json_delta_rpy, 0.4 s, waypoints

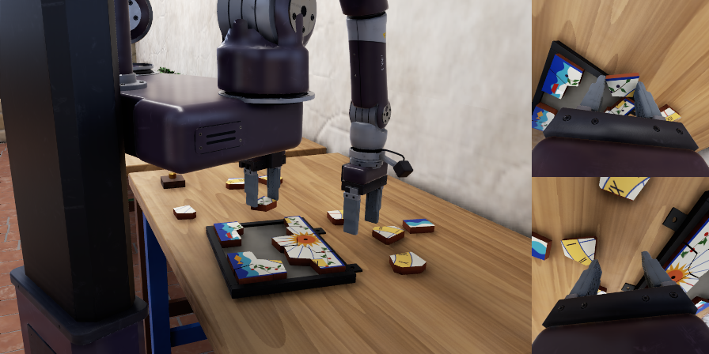R 388 -136 52, -1 0 -100, -100 -8 1, 72. L 317 79 66, 1 0 -100, 100 -3 1, 52. Base. Camera -417 -674 431, 67 68 -29, 71 -70 1

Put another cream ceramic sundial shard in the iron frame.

{"right": {"position": {"x": 113.1, "y": -19.5, "z": -8.4}, "rotation": {"roll": -0.3, "pitch": -0.3, "yaw": -24.5}}, "left": {"position": {"x": -50.0, "y": -21.6, "z": 0.7}, "rotation": {"roll": 0.1, "pitch": 0.0, "yaw": -37.8}, "grip": 0.42}, "base": {"forward": 0.0, "left": -0.1, "turn_left": 0.0}}
